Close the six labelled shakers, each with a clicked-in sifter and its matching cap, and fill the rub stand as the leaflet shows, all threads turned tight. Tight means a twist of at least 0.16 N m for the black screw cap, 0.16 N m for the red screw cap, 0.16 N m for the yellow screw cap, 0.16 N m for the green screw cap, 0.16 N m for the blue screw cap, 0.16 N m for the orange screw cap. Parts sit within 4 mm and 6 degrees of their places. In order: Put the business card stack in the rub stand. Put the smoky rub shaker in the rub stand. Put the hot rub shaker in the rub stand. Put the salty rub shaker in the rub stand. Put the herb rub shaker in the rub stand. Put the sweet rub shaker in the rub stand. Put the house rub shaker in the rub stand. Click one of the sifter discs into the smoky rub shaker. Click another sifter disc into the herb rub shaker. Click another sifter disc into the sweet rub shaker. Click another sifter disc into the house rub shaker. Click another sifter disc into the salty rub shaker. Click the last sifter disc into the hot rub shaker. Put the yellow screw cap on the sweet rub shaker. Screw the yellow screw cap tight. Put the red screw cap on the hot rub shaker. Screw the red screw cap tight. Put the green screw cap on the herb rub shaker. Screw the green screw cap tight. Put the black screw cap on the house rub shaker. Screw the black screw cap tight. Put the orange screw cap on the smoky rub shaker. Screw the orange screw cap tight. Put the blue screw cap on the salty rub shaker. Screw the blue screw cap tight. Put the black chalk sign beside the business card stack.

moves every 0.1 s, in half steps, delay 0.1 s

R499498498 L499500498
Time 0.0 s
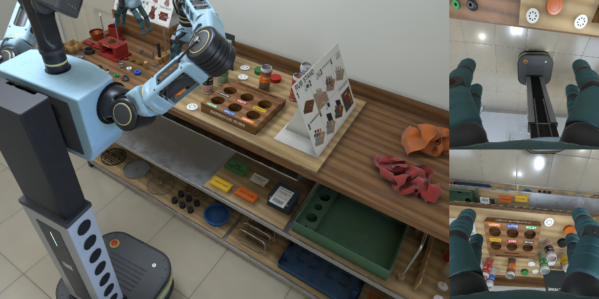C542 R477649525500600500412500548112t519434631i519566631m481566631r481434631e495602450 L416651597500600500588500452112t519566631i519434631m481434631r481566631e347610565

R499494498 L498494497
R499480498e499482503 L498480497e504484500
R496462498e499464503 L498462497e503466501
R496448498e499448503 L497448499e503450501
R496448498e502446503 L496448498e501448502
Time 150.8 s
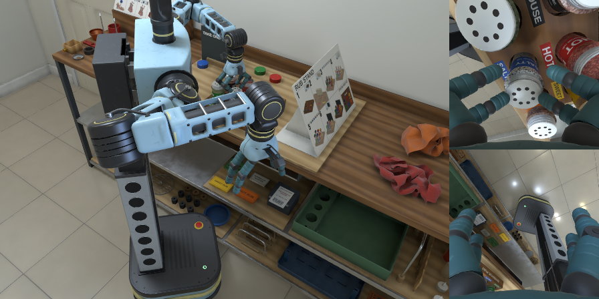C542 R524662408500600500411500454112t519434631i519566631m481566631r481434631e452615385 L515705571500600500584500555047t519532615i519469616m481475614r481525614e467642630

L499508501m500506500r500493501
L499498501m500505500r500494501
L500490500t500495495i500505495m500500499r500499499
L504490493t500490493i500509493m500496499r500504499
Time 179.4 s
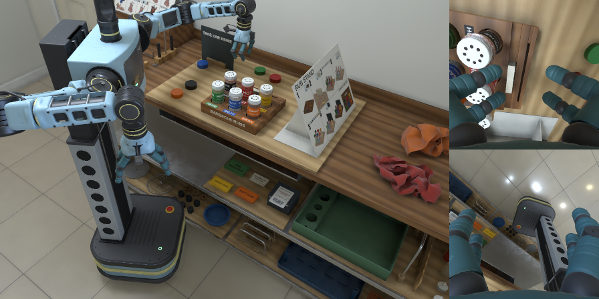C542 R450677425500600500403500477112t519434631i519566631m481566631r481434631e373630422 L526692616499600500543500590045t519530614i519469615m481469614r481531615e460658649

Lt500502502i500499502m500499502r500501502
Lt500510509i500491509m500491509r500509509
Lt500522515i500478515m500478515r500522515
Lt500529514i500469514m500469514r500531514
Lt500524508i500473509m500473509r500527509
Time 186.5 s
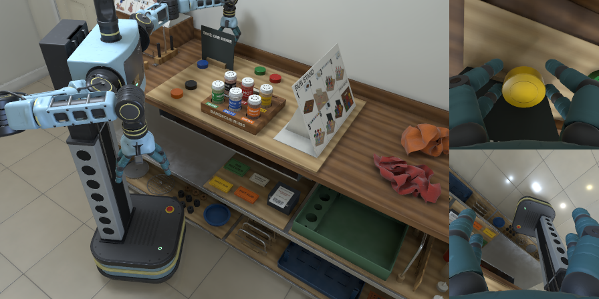C542 R450677426500600500403500477112t519434631i519566631m481566631r481434631e374630422 L512701691501600500596499471050t519533631i519467631m481465631r481535631e443654658

L503360481499490502500r500494499e531474487
L508376459499480502500m500507499e531478487
L518406426501468503500r500493499e525484490
L529438396501460503500m500508499
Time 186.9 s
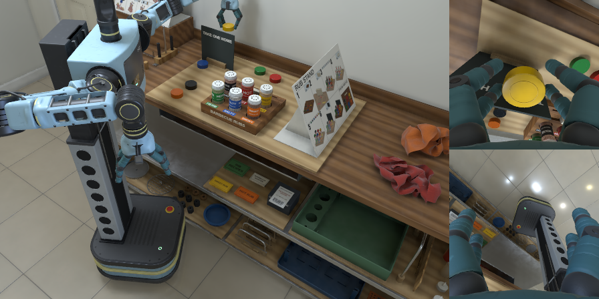C542 R450677426500600500403500477112t519434631i519566631m481566631r481434631e374630422 L513683688501600500597499477050t519533631i519467631m481465632r481535631e447651657

L533470373499452502500
L537494362500450500500m500508499r500492499
L537510357498448499500
L538516355497448501500m500509499
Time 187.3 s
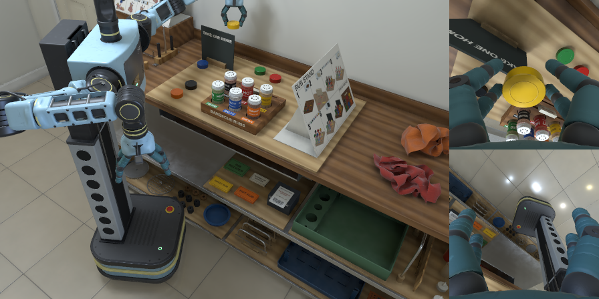C542 R450677426500600500403500477112t519434631i519566631m481566631r481434631e374630422 L519677669500600501600500501050t519533631i519467631m481465631r481535631e449651656

L538520355497448501500r500491499
L538522355497448501500
L538522355497448501500m500510498
L538522355497448501500r500490498
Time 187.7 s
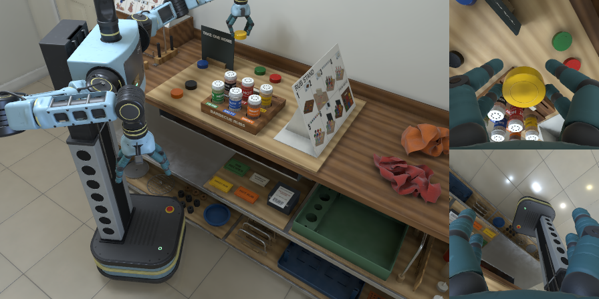C542 R450677426500600500403500477112t519434631i519566631m481566631r481434631e374630422 L525680647500600501596500529050t519533631i519467631m481465631r481535631e455654653

L538522355498448499500
L540522356498448499500m500510498e559500458
L540522356498448499500e563496451
L539520358498448499500r500489499e563490447
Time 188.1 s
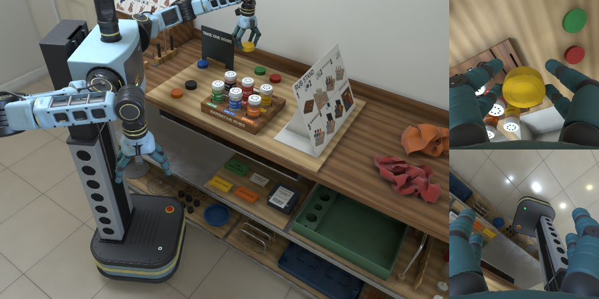C542 R450677426500600500403500477112t519434631i519566631m481566631r481434631e373630422 L531684625500600501584500555050t519533631i519467631m481466631r481535631e464655646

L537520357498448499500m500511499e564490441
L537520357498448499500e567494431
L539520358498448499500r500488499e564502423
L538522360498448499500m500512498
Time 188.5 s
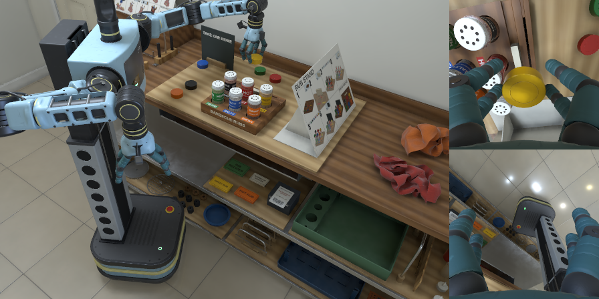C542 R450677425500600500403500477112t519434631i519566631m481566631r481434631e373630422 L538687603500600501565500576050t519533631i519467631m481466631r481535631e475654636

L538526364498448499500r500488498
L533534373498450499500
L527542399499456497500m500513498r500487498
L516546429499464497500
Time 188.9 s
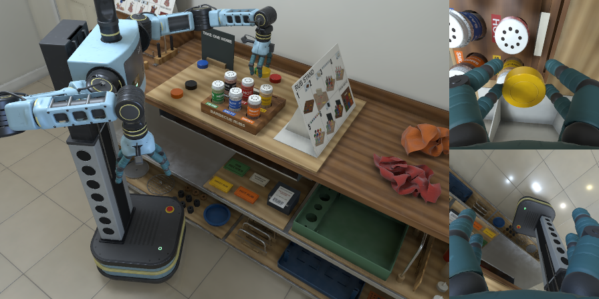C542 R450677425500600500403500477112t519434631i519566631m481566631r481434631e373630422 L544692582499600500541500591050t519533631i519467631m481466631r481534631e484655622

L507536463499476497500
hold
Lm500514498r500486498
hold
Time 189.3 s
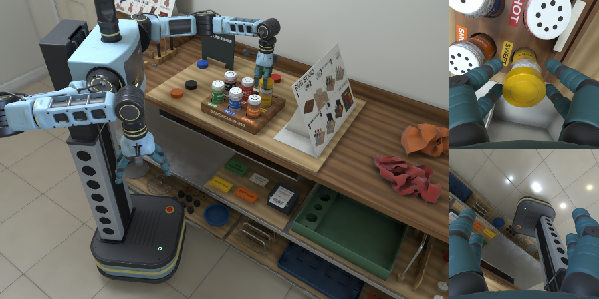C542 R450677425500600500403500477112t519434631i519566631m481566631r481434631e373630422 L546697575500600500529500596050t519533631i519467631m481466631r481534631e485657619

L499500502
hold
L499500502m500515498r500485497
L498508504
L498518504
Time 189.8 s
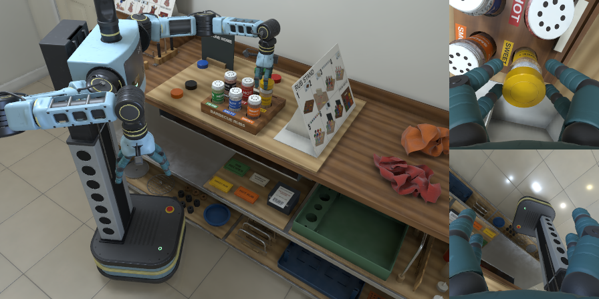C542 R450677425500600500403500477112t519434631i519566631m481566631r481434631e373630422 L546697575500600500529500596050t519533631i519467631m481466631r481534631e485657619

L498524504r500485497
L498526504m500516498r500485497
L498520504
Lt500506500i500493500m500510499r500491499
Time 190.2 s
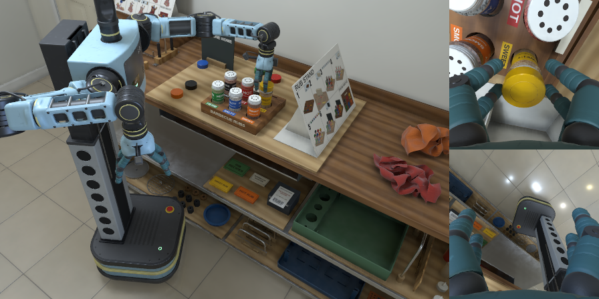C542 R450677425500600500403500477112t519434631i519566631m481566631r481434631e373630422 L546702575500600500529500596050t519533631i519467631m481465631r481534631e484659620

Lt500509500i500491500m500506499r500495499
Lm500505499r500496499
Lm500503500r500497500
Lm500502500r500498500
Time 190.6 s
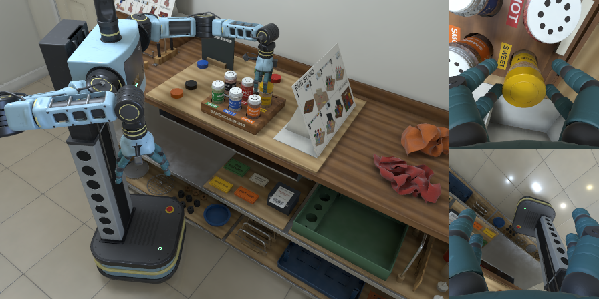C542 R450677425500600500403500477112t519434631i519566631m481566631r481434631e373630422 L546702576500600500529500596067t519542631i519459631m481464631r481536631e484659620

Lm500501500r500499500
Li500499500m500499500r500501500
Lm500498500r500502500
Lm500497500r500503500
Lm500497500r500504500
L500498500m500496500r500505500
L513496496m500496500
L529496492500494500500t500495500i500505500m500505500r500495500
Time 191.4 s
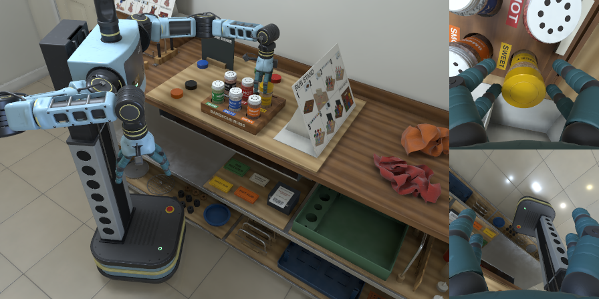C542 R450677425500600500403500477112t519434631i519566631m481566631r481434631e373630422 L546702575500600500529500596067t519542631i519458631m481460631r481541631e485659619

L529498492500468500500m500505500r500495500
L518500496500436500500t500495500
L505502498500410500500t500496500i500505500m500503500r500496500
L499500502500402500500t500493499i500510499m500510499r500490499
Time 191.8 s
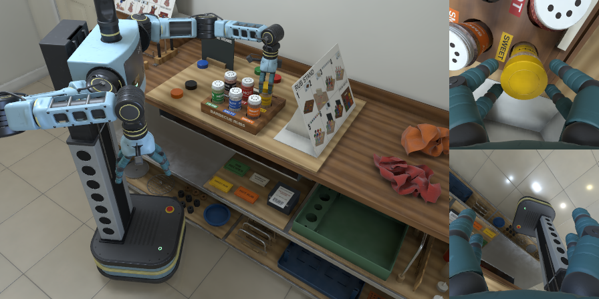C542 R450677425500600500403500477112t519434631i519566631m481566631r481434631e373630422 L550702574500600500510500600058t519537631i519463631m481464631r481536631e486659615

L496500503500426500500t500496500i500504500m500505500r500495500
L497500501500456500500t500492500i500509500m500504500r500492500
L497500501t500488498i500518496m500518496r500482496
Lt500477493i500535487m500535487r500466487
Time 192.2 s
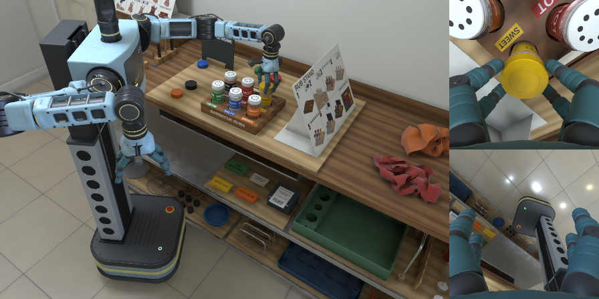C542 R450677425500600500403500477112t519434631i519566631m481566631r481434631e373630422 L550702574499600500472500596045t519531631i519469631m481469631r481530631e486659615

Lt500471488i500544478m500545477r500457478
Lm500543478
Lr500459479
Lt499473490
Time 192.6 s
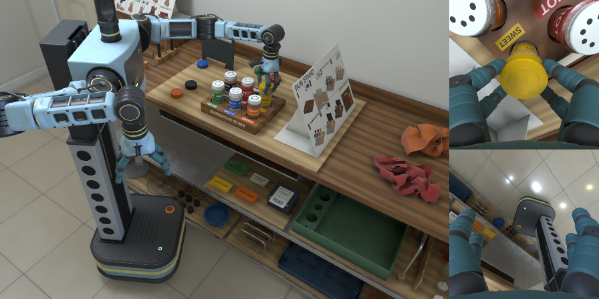C542 R450677425500600500403500477112t519434631i519566631m481566631r481434631e373630422 L550702574500600500470500595041t519528630i519471631m481472631r481527630e486659615

Lr500460480
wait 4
L497498505
hold
hold
hold
L498502504
L498504504500504500500
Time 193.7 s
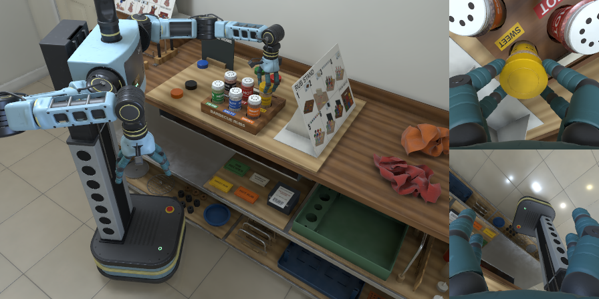C542 R450677425500600500403500477112t519434631i519566631m481566631r481434631e373630422 L550702574500600500470500595041t519528630i519471631m481472631r481527630e486659615

L499504502500522500500
L499504502502546501500
L500504500502578501500
L500504500502604501500
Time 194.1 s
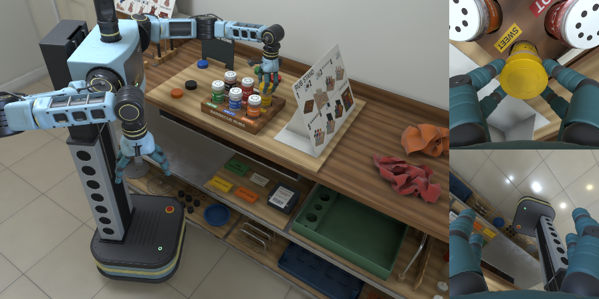C542 R450677425500600500403500477112t519434631i519566631m481566631r481434631e373630422 L550702574500600500489500599041t519528630i519471631m481473631r481527630e486659615

L498504499500622500500
L497506501500630500500
L497506501500632500500
L497504501501634498500
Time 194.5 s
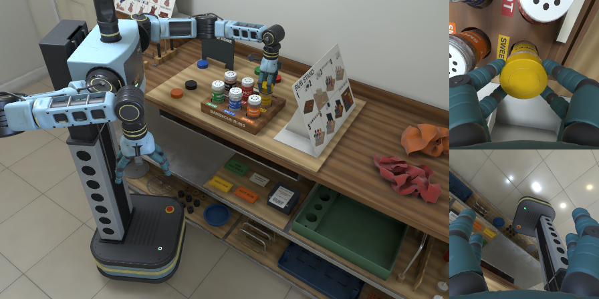C542 R450677425500600500403500477112t519434631i519566631m481566631r481434631e373630422 L550702574499600500553501585041t519528630i519471631m481473631r481527630e486658615

L497504501501634498500
L497504501501634498500
L497504501502634501500
L497506501502634501500
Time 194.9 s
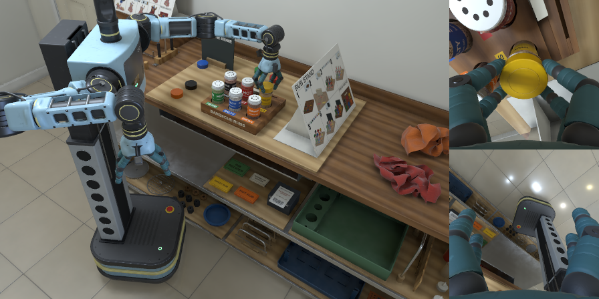C542 R450677425500600500403500477112t519434631i519566631m481566631r481434631e373630422 L550702574500600500596500529041t519528630i519471631m481473631r481527630e486657615

L497504501500634500500
L496504503500634500500
L496504503498632499500
L496504503500632500500
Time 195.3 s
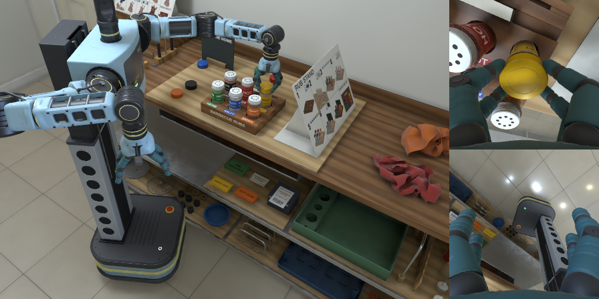C542 R450677425500600500403500477112t519434631i519566631m481566631r481434631e373630422 L550703574499600501591501459041t519528630i519471631m481473631r481527630e486657615

L496504503500632500500
L496504503500634500500
L496506503498634499500
L496506503498634499500
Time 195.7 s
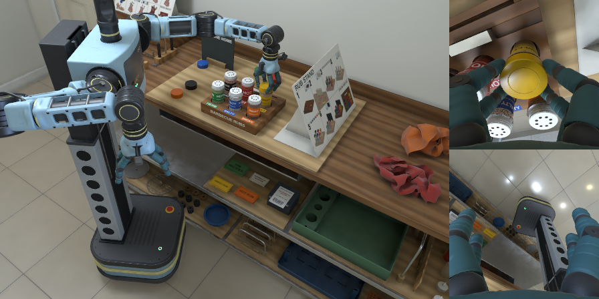C542 R450677425500600500403500477112t519434631i519566631m481566631r481434631e373630422 L550703574500600501542501409041t519528630i519471631m481473631r481527630e486656616

L496504503498634499500
L498504504500634500500
L498504504499634502500
L498506504499634502500
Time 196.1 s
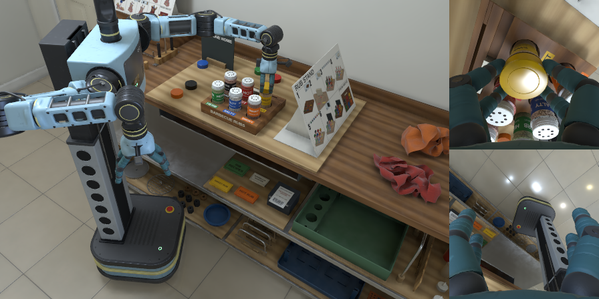C542 R450677425500600500403500477112t519434631i519566631m481566631r481434631e373630422 L549703574501600501463501407041t519528630i519471631m481473631r481527630e486655617

L498506504499634502500
L498504504500634500500
L498504504499634502500
L500504504499630502500
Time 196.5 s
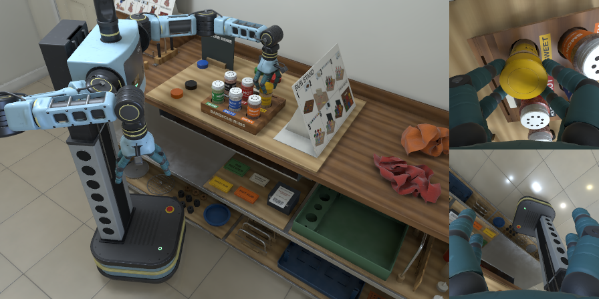C542 R450677425500600500403500477112t519434631i519566631m481566631r481434631e373630422 L550703575501600501415501447041t519528630i519471631m481473631r481527630e486655617

L500504504499616502500
L498504504499594502500
L498504504500562500500
hold
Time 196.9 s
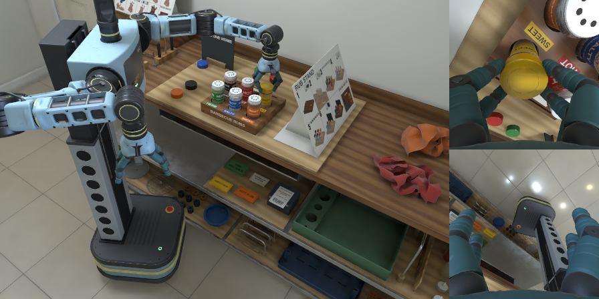C542 R450677425500600500403500477112t519434631i519566631m481566631r481434631e373630422 L550703575501600500400501499041t519528630i519471631m481473631r481527630e486655617

hold
hold
hold
hold
L499500502t499474491i501543478m501542478r501460480
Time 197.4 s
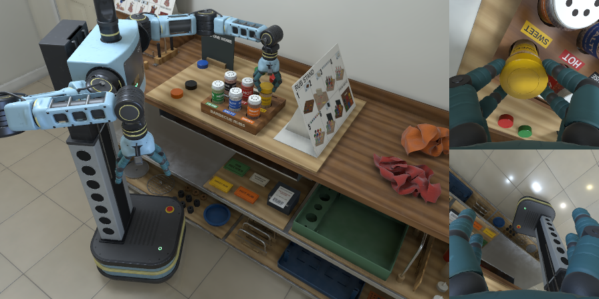C542 R450677425500600500403500477112t519434631i519566631m481566631r481434631e373630422 L550703575501600500400501504041t519528630i519471631m481473631r481527630e486655617

L499498502t499480494i501534486m501533486r501468487
Lt500493498i500512497m500512497r500489497
Lt500501500i500499500m500499500r500501500
L496498503t500503500i500497500m500497500r500503500
Lt500503500i500496500m500497500r500503500
Lm500498500
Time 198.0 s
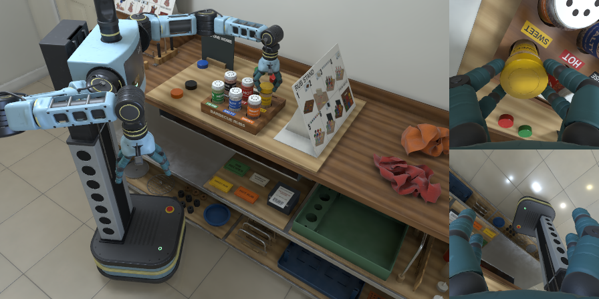C542 R450677425500600500403500477112t519434631i519566631m481566631r481434631e373630422 L550703575501600500400501505047t519531630i519468631m481469631r481530630e486655617

hold
hold
L499498502500494500500
L497498501500460500500
L497500501500422500500m500498500r500502500
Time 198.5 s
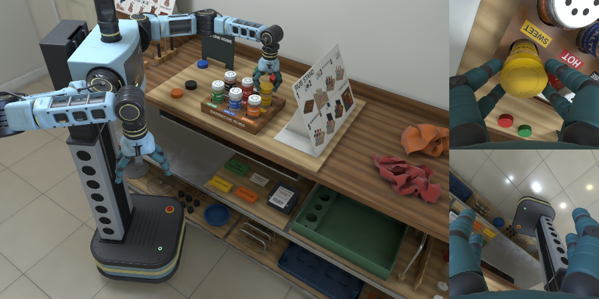C542 R450677425500600500403500477112t519434631i519566631m481566631r481434631e373630422 L550703575501600500400501503050t519532630i519466631m481468631r481531630e486655617

L497500501500390500500
L497500501500376500500t500501501
L497498501498370499500
L496498500498368499500r500501501
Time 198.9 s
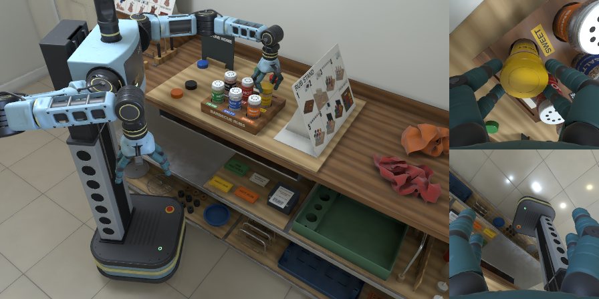C542 R450677425500600500403500477112t519434631i519566631m481566631r481434631e373630422 L550703575500600501414500449050t519533630i519466631m481467631r481533630e486655617

L496498500501368498500t499501500
L496500498500368500500
L498500499500368500500
L498500499500374500500t500495500i500505500m500505500r500495500
